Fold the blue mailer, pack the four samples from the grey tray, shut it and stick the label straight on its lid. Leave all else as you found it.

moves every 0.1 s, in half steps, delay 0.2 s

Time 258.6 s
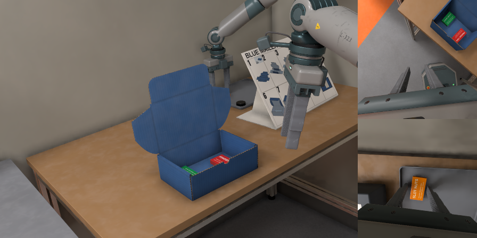C523 R527655681500600500586500552065e592538658 L543601447483598501508500600050e592553372

R502496500500500500460
R502496500500500500460
R502496498500500500460
R502498498500500500490
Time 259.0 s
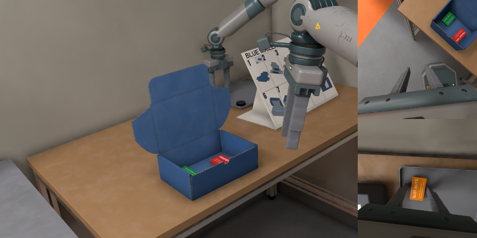C523 R527655681500600500585500552050e592538658 L543601447483598501508500600050e592553372

R502492498500500500490
R502470500500500500490
R502444500
R502424500
R502422498
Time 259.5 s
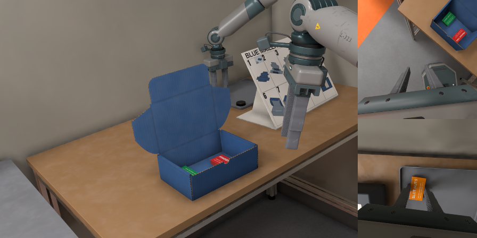C523 R526653681500600500585500552044e594536660 L543601447483598501508500600050e592553372

R502442498
hold
hold
hold
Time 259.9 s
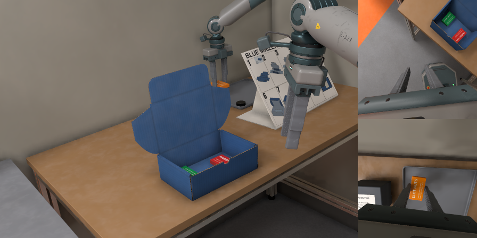C523 R526642681500600500585500552044e597530664 L543601447483598501508500600050e592553372

R498450472e509466517
R496406442e520442529
R489388400500498500500e520438529
R489408368e502462514
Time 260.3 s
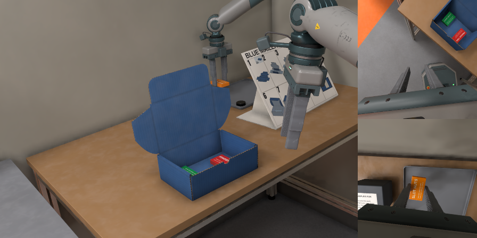C523 R526638679500600500586500552044e600525667 L543601447483599501508500600050e592553372

R484432347
R480444339500498500500
R480448337
R480448337
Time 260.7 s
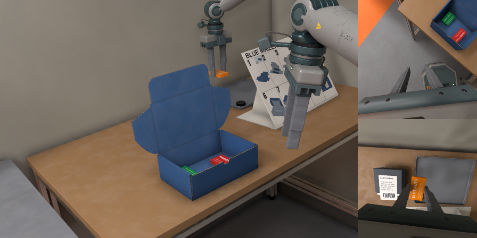C523 R524623661500600500585500552044e601520669 L543601447483598501508500600050e592553372

R482448337498498500500e441508472
R484448339
R492452337
R503456338500498498500
